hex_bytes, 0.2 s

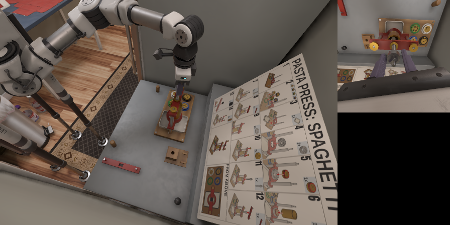R 67 452 409, 0 100 0, 1 0 100, 38. Camera 753, 5 84 54, 100 -6 0

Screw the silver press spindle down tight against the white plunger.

8047FE7F57FF7F928BA74
